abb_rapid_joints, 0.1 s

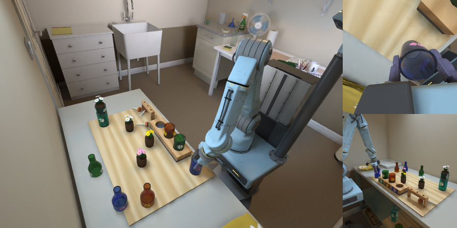R joints -6 18 14 140 -66 27 108, 406 61 78, 23 -20 -95, -66 -75 0, 57. Torso joints 442. Base. Camera 790 405 762, -44 -65 -62, -85 52 6
MoveAbsJ [-6.4,18.4,13.8,140.2,-65.5,27.0,108.3], vmax, fine, tool0;
g_MoveTo 57.3;
Set_torso [442.0];
Set_base [0.0,0.0,0.0];

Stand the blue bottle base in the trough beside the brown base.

MoveAbsJ [-5.0,17.0,15.2,139.9,-62.6,28.2,104.5], vmax, fine, tool0;
g_MoveTo 51.6;
Set_base [0.0,0.1,0.0];
